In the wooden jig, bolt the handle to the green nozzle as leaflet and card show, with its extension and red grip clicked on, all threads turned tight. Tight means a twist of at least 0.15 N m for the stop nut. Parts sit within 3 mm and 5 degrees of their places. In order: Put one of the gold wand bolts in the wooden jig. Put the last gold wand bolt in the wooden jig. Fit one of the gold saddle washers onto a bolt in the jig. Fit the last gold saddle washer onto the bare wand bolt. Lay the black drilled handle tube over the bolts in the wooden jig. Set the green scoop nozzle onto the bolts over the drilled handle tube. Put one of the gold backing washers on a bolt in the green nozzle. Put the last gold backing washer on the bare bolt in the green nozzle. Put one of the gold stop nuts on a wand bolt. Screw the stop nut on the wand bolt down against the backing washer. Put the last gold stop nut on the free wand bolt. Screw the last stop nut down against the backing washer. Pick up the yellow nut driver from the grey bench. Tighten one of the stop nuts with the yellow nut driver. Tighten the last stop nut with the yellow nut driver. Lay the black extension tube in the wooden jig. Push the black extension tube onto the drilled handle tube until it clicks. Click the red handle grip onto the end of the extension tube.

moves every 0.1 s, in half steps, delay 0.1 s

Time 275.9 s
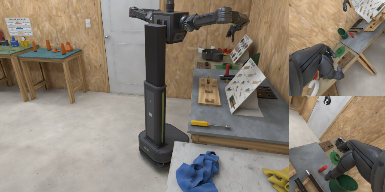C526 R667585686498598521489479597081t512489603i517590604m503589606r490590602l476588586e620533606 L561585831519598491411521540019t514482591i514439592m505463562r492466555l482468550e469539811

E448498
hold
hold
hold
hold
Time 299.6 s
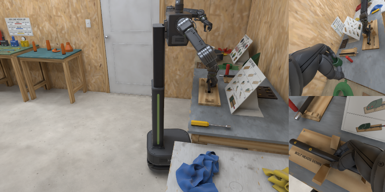C526 R622665647464569563581556484015t514523605i518551605m504550604r490549601l476549592e587584565 L645585773510598482452521585019t514482591i514439592m505463562r492466555l482468550e560539812

Rt502515496
hold
hold
R501498504
R501500504499498496500
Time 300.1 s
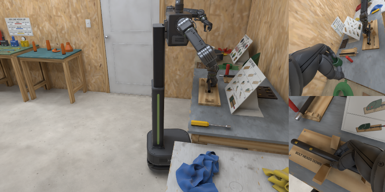C526 R622664647464569563581557484015t514523605i518552606m504550605r490549601l476549592e587584565 L645585773510598482452521585019t514482591i514439592m505463562r492466555l482468550e559539812

R503504506500498494500
R502508507498498493500t501514496i500489496m500498499
R502510507498498493500
R502510507498498493500
R502508507
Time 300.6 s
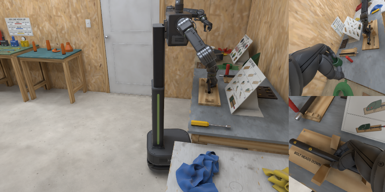C526 R622666647467571562583553484015t513523605i518550605m504550604r490549601l476549592e587585565 L645585773510598482452521585019t514482591i514439592m505463562r492466555l482468550e560539812

hold
hold
R502500507500498500500
hold
hold
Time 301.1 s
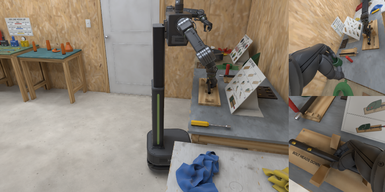C526 R622667647468572562584551483015t513522605i518550605m504550604r490549601l476549592e586586566 L645585773510598482452521585019t514482591i514439592m505463562r492466555l482468550e560539812

R501498501500500500500
hold
hold
hold
R500500503t501513497i499493497m500499500
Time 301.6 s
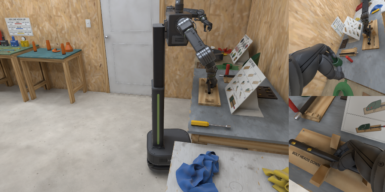C526 R622667647468572561584551483015t513522605i518550605m504550604r490549601l476549592e586586566 L645585773510598482452521585019t514482591i514439592m505463562r492466555l482468550e559539812

Rt500505499i500497499
Rt500499500i500501500m500501500
Rr500502500l500502500
Rt501498500i500502500m500502500r500503500l500503500
Rt501498500i501503500m500503500r500503500l500504500
Rt501496500i501507500m500506500r500506500l500506500
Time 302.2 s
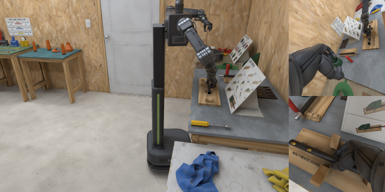C526 R622667647469572562584551483019t513520605i517550605m504551604r490550601l476550592e586586566 L645585773510598482452521585019t514482591i514439592m505463562r492466555l482468550e559539812

Rt500498499i501510500m500506500r500507501l500508500
Rt499500500i501512501l500507500
Rt499503500i500513501m500502501l500505500
Ri501513501r500502500
R504500501
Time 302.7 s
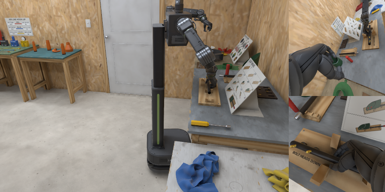C526 R621666647469572562584551483026t513518605i517554604m504558605r490558602l476560592e586586566 L645585773510598482452521585019t514482591i514439592m505463562r492466555l482468550e560539812

Ri501512501r499502500
Rm500501500
Ri502512502
Ri502512502r500502501
hold
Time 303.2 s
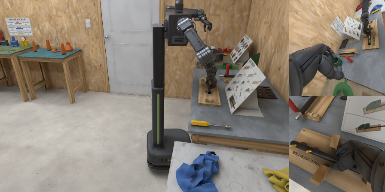C526 R622666647468572562584551483027t513520605i517559605m504559605r489558602l476561592e586586565 L645585773510598482452521585019t514482591i514439592m505463562r492466555l482468550e559539812

R507494498t500498500i503511501m500502500r500505501l500502500
R514480488500496500500i503511500
R522464483501496499500t500496500i504513500m500504500r500508500l500504500
R525452483500498494500t500492500i504516499m500507500r500508499l501506500
R523452494498500487500i503519499r500505499l501506500
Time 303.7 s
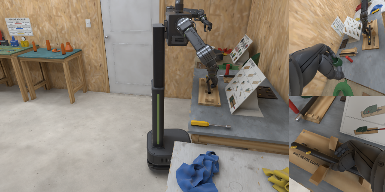C526 R623663645467572561584552484032t512517605i518560605m504562605r489565603l476564592e586584564 L645585773510598482452521585019t514482591i514439592m505463562r492466555l482468550e559539812

R516458521497500477500i503519499r500502500l500505500
R504470548494498472500
R499472568495498468500i504504499
R500472581495498465500i508500500
R502470593499496463500i512495501m501500500
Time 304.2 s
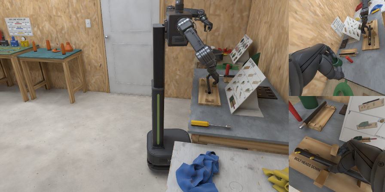C526 R625657647480580556590537479052t512511605i509583603m502568605r489568602l477570592e584584564 L645584771510598482453520586019t514482591i514439592m505463562r492466555l482468550e560539812

R509470609502492466500i513488503e515564545
R506500511500498503500t500498500i515485504m501502500r500502500l500503500 B500500500
Ri517478505m501502500
Ri516472505r500502500l500502500 B500501500
R510508498511480508500i516468504 B500500499
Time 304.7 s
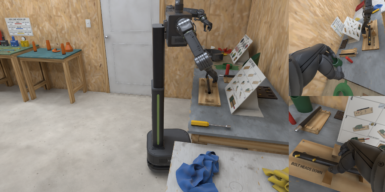C526 R624656650493586550590528465058t512509605i508591600m502569605r489570602l477573592e584593569 L644584771510598482453521586019t514482591i514439592m505463562r492466555l482468550e559539812

Ri516464503
R502500510496502499500i515461502 B500500501
Ri511464499
Ri509465497m501501500
R491496524i509466496
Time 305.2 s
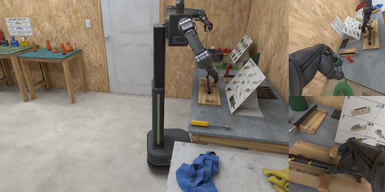C526 R626656648494588548588527461052t512509605i512578604m502569605r489570602l477573592e584591568 L646585772510598482452520585019t514482591i514439592m505463562r492466555l482468550e559539812

R491496521i508465495
R490496519i507464494
hold
R495498520
R495498520
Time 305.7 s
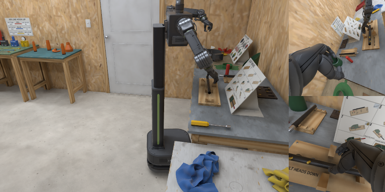C526 R625656646494588548588527461049t512509605i516570605m503570605r489570602l477573592e583591567 L645584772510598482452520586019t514482591i514439592m505463562r492466555l482468550e559539812

R495496520
R493496521
R493496521
R493494521t500501500i502482496m500498500r500498500l500498500
R491496497t500502500i500513504l500497500
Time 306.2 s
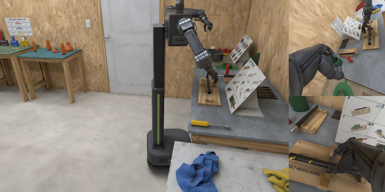C526 R625656648493587549589527463036t512509605i521544600m503570605r489570602l477573592e583591567 L645585773510598482452521585019t514482591i514439592m505463562r492466555l482468550e559539812

R488492478i499519505
R487484473i499516504
R488474480i498510501
R489466492i498506500
R490462502i498503500
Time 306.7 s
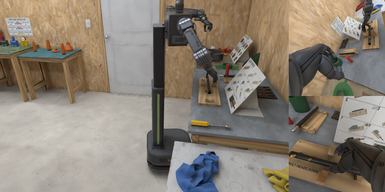C526 R623653645493587549589527465044t512510605i519566605m503568605r489569602l477570592e581587565 L645585772510598482452521586019t514482591i514439592m505463562r492466555l482468550e559539812

R493472502
hold
hold
hold
hold
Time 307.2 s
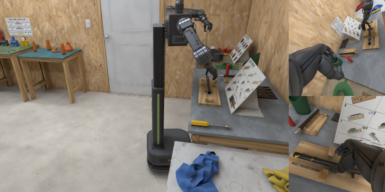C526 R622649646493587549589527465045t512511605i518568605m503568605r489569602l477570592e580584563 L645585773510598482452521585019t514482591i514439592m505463562r492466555l482468550e559539812

hold
R505490518501496499500
R514484541503490497500
R525486569504484496500e545540534
R533498587505478491500e555554550
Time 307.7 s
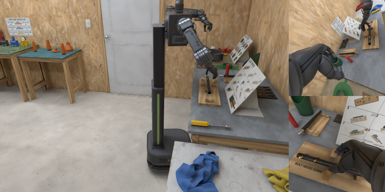C526 R624647650492586550591527468045t512511605i518567605m503568605r489569602l477570592e582586564 L645585773510598482452521585019t514482591i514439592m505463562r492466555l482468550e559539812

R536508601507476490500e559562562
R530516607507476490500e555564570
R516524607508478491500
R502534602508478491500
R495544586508482491500
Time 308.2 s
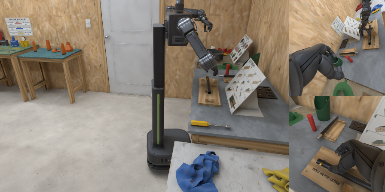C526 R630650672488585552596522485045t512511605i518567605m503568605r489569602l477570592e593599577 L645585773510598482452521585019t514482591i514439592m505463562r492466555l482468550e559539812

R494552567507486493500
R497554538
R497550514
R497534500
hold
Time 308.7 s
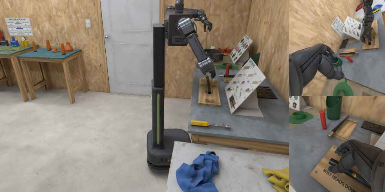C526 R630661683487583554598519494045t512511605i518567605m503568605r489568602l477570592e595608588 L645585773510598482452521585019t514482591i514439592m505463562r492466555l482468550e559539812

hold
L497498497
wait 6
R501498496e508494497
R506498494
R510498496
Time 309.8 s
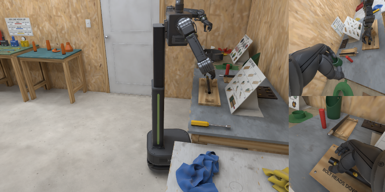C526 R630662683487583554598519493045t512511605i518567605m503568605r489568602l477570592e594608588 L645585773510598482452521585019t514482591i514439592m505463562r492466555l482468550e559539812

R510500496
R510498496
R511498494
R511498494
R513498496
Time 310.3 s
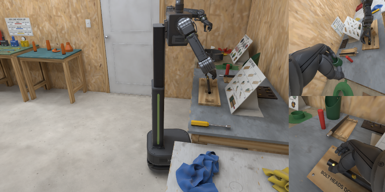C526 R632662682487583554598519493045t512511605i518567605m503568605r489568602l477570592e596607587 L645585773510598482452521585019t514482591i514439592m505463562r492466555l482468550e559539812

R510498496
hold
hold
hold
hold
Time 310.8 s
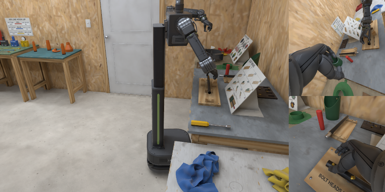C526 R635662681487583554598519493045t512511605i518567605m503568605r489568602l477570592e597607587 L645585773510598482452521585019t514482591i514439592m505463562r492466555l482468550e559539812

R492480500
R489458500
R489440500
R492438500
R496454499e513486493
R497476497e510488496
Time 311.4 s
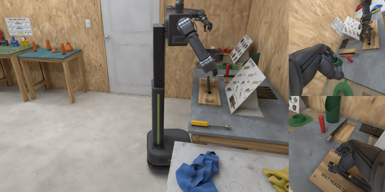C526 R633654682487583554598519493045t512511605i518567605m503568605r489568602l477570592e597605586 L645585773510598482452521585019t514482591i514439592m505463562r492466555l482468550e559539812

hold
hold
hold
hold
Lt500502503i500497504m500500504r500500501
Lt500509510i500489511m499499518r500502510l501501503
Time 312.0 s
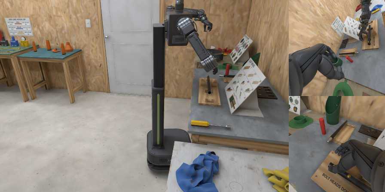C526 R633651682487583554598519493045t512511605i518567605m503568605r489568602l477570592e598604585 L645585773510598482452521585019t514482591i514439592m505463562r492466555l482468550e559538812

Lt501520514i502479513m498481536r499494531l501499522
Lt501524510i503479508m498454538r497467545l498480539
Lt499519503i504484502m499454525r498445535l493451534
Lm500465508r499456517l493449516
Lt498504499m500484500r500475501l497467499
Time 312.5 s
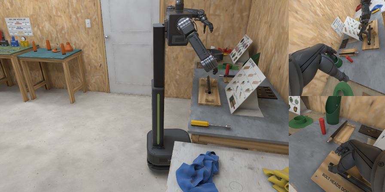C526 R633651682487583554598519493045t512511605i518567605m503568605r489568602l477570592e598604585 L645585773510598482452521585079t514508604i517412605m503421606r489429604l478437592e559538812

Lr500488498l500487495
Lm500497499l500493496 E502500
Lt500501500 E517499
E545497
E579494
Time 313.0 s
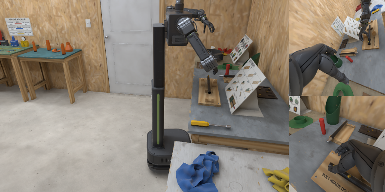C526 R633651682487583554598519493045t512511605i518567605m503568605r489568602l477570592e598604585 L645585773510598482452521585081t513510603i518412605m503410605r489410602l476413586e559538812

E610491
E631490
E639489
E633490
E613491
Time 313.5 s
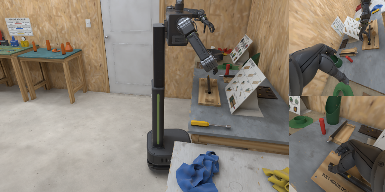C526 R633651682487583554598519493045t512511605i518567605m503568605r489568602l477570592e598604585 L645585773510598482452521585081t513511603i518412605m503410605r489410602l476412585e559538812

E581494
hold
hold
hold
hold
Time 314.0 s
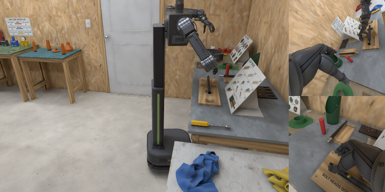C526 R633651682487583554598519493045t512511605i518567605m503568605r489568602l477570592e598604585 L645585773510598482452521585081t513511603i518412605m503410605r489410602l476412585e559538812

hold
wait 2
R506486481498498500500
R515472458494498499500
R527458428490496498500
R536452403484496499500
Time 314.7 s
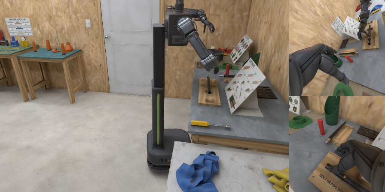C526 R635648678487584552598519494045t512511605i518567605m503568605r489568602l477570592e599601583 L645585773510598482452521585081t513511603i518412605m503410605r489410602l476412585e559538812

R544446386480494498500
R547442377478492498500e492402429
R548438373474490497500e487398432
R550434373475488495500
R549428377473488494500
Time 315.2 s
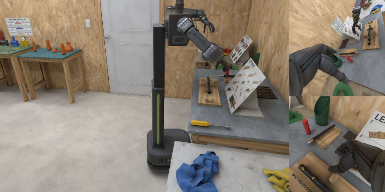C526 R644637652487592538599516496045t512511605i518567605m503568605r489568602l477570592e597583569 L645585773510598482452521585081t513511603i518412605m503410605r489410602l476412585e559539812

R551424380473490494500
R550418384471490494500
R550414386471490492500
R547408389471492492500
R545406391473494490500
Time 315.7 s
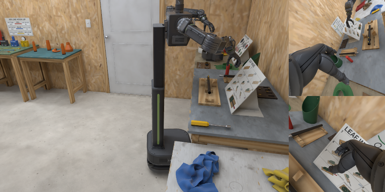C526 R656620626489598517599511502045t512511605i518567605m503568605r489568602l477570592e591566560 L645585773510598482452521585081t513511603i518412605m503410605r489410602l476412585e559539812

R539406390476496489500
R533408386478498485500
R522412380483500484500
R513416376488502481500
R500422369491504476500
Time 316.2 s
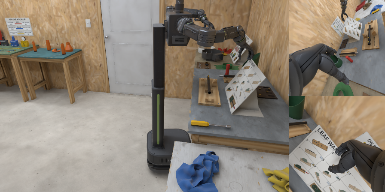C526 R664600601498600501600502502045t512511605i518567605m503568605r489568602l477570592e581556556 L645585773510598482452521585081t513511603i518412605m503410605r489410602l476412585e559539812

R492426368495504473500
R487434375500504469500
R485446391504504470500
R488464428502504478500
R493482464
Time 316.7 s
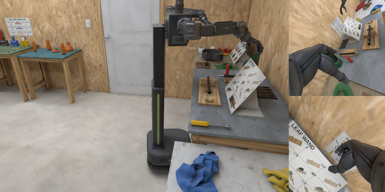C526 R663586575518598500598482500045t512511605i518567605m503568605r489568602l477570592e561547554 L645585773510598482452521585081t513511603i518412605m503410605r489410602l476412585e559539812

hold
hold
hold
hold
hold
hold
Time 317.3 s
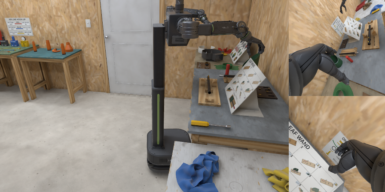C526 R663585573521598500598479499045t512511605i518567605m503568605r489568602l477570592e558545555 L645585773510598482452521585081t513511603i518412605m503410605r489410602l476412585e559539812

R496500501
R495500503
hold
hold
hold
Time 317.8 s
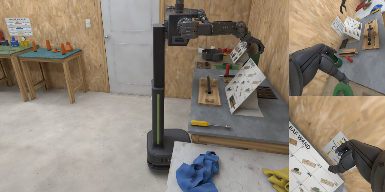C526 R662585573521598500598479499045t512511605i518567605m503568605r489568602l477570592e558545555 L645585773510598482452521585081t513511603i518412605m503410605r489410602l476412585e559539812

hold
L507498495496498497500
L529494486486496489500
L565486472472490478500
L606478460458480467500
L646470456447468461500
L679468455439456457500
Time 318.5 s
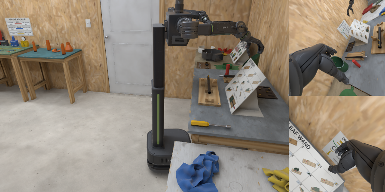C526 R662585573521598500598479499045t512511605i518567605m503568605r489568602l477570592e558545555 L655583768521593469451537579081t513511603i518412605m503410605r489410602l476412585e564544813

L704474460436442463500e621584488
Re500508500 L718492463440428474500e639584469
L721524459450420494500e653576450
L709562447464416517500e659570428
L680598426480420539500e664556407
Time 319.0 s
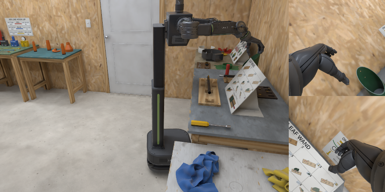C526 R662585573521598499598479499045t512511605i518567605m503568605r489568602l477570592e558546555 L699579759557566451440574530081t513511603i518412605m503410605r489410602l476412585e591561809

L638628402498432559500e657544389
L592640380514446572500e644528376
L543636368527462579500e626512371
L500616367533476578500e610496371
L471590380536488573500
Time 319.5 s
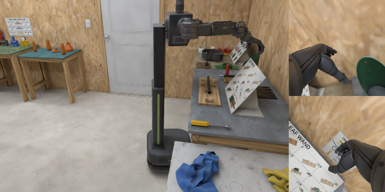C526 R662585573521598499598479499045t512511605i518567605m503568605r489568602l477570592e557546555 L728605739544586475410544493081t513511603i518412605m503410605r489410602l476412585e623569786

L457564399534496564500
L456542424528500551500
L466524448519502535500
L479510473
L489502492
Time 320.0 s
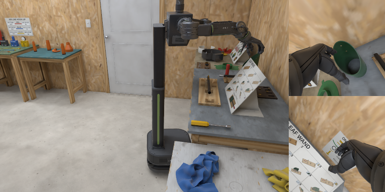C526 R662585573521598500598479499045t512511605i518567605m503568605r489568602l477570592e557546555 L720620719503600498400503494081t513511603i518412605m503410605r489410602l476412585e636566766

hold
hold
R498498502 L498498502500500500500
hold
L498504502t500494501i500504500m500504500r500504500l500503502
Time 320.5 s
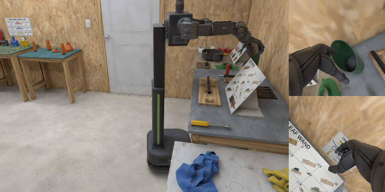C526 R662585573521598500598479499045t512511605i518567605m503568605r489568602l477570592e557546555 L719620718500600500400500494081t513511603i518412605m503410605r489410602l476412585e637566765

L497522504t500489501i500510500m500510500r500510500l501507504e501504494
L495546503t500487501i500511500m500512500r500512500l501508504
L495572503m500512500r500512500
L496590501i500508499m500512500r500512500l500508503
L498600502t500498499i500510500m500512500r500512500l500509502
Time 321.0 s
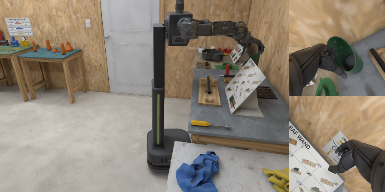C526 R662585573521598500598479499045t512511605i518567605m503568605r489568602l477570592e557546555 L719629718500600500400500494060t513497607i518425605m503424605r490424602l477420590e637568764

L497598504t500498498i500506500m500505500r500505500l500510502
L495586503t500492499i500505500m500504500r500504500
L495568503t500498500i500502500m500501500l500504500
L496540501i500501500r500501500l500499500
Lt500497500i500501500m500501500r500501500l500501500
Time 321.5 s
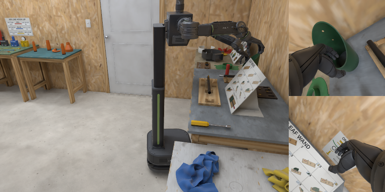C526 R662585573521598500598479499045t512511605i518567605m503568605r489568602l477570592e557546555 L719648718500600500400500494046t513492605i518434605m503433605r490433602l477432592e636578758

Lt500495500i500502500
Lt499500500i500501500l500499500
Lt500497500l500501500
Lt500495500i500502500m500502500
Lt500499500i500499500m500501500l500499500
Lt500499500l500500499
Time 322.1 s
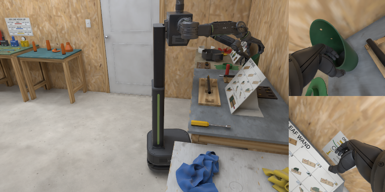C526 R662585573521598500598479499045t512511605i518567605m503568605r489568602l477570592e557546555 L719649718500600500400500494041t513488605i518435605m503434605r490434602l477432592e635580757

L497498504m500499500
Ll500501500
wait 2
L497512504
L497524504
L497534504e502512480
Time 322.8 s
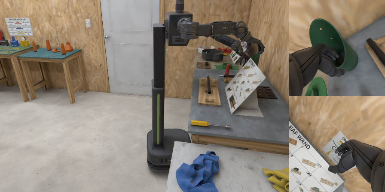C526 R662585573521598500598479499045t512511605i518567605m503568605r489568602l477570592e557546555 L719650718500600500400500494040t513487605i518434605m503434605r490434602l477432592e635580757

L497536504e500512478
L497536504
L495534503
L495524503
hold
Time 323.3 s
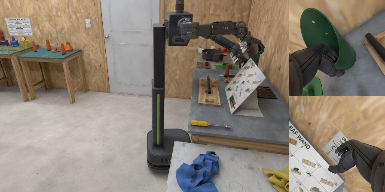C526 R662585573521598500598479499045t512511605i518567605m503568605r489568602l477570592e557546555 L719658719500600500400500494040t513487605i518434605m503434605r490434602l477432592e635583753

L498504502
hold
hold
Lt500497500i500503500m500503500r500503500l500502500
Lt500495500i500505500m500505500r500505500l500504500
Lt500495500m500505500r500505500l500504500
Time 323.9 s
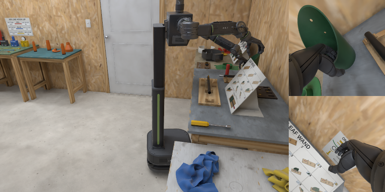C526 R662585573521598500598479499045t512511605i518567605m503568605r489568602l477570592e557546555 L719659719500600500400500494040t513487605i518435605m503435605r490434602l477432592e635584751

Lt500495500i500505500m500505500r500505500l500504500
Lt500495500i500505500m500505500r500505500l500505500
Lt500495500i500505500m500505500r500505500
Lt500495500i500505500m500505500r500505500l500505500
Lt500495500i500505500m500505500r500505500l500505500
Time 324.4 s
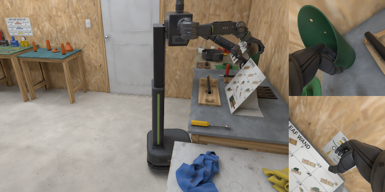C526 R662585573521598500598479499045t512511605i518567605m503568605r489568602l477570592e557546555 L719659719500600500400500494024t513479605i518443605m504443605r490443602l477440592e635584751

Lt500495500i500505500m500505500r500505500l500503500
Lt500495500i500505500m500505500r500505500l500499500
Lt500495500i500505500m500505500r500505500
Lt499494500i500505500m500505500r500505500
Lt499494500i500505500m500505500r500505500
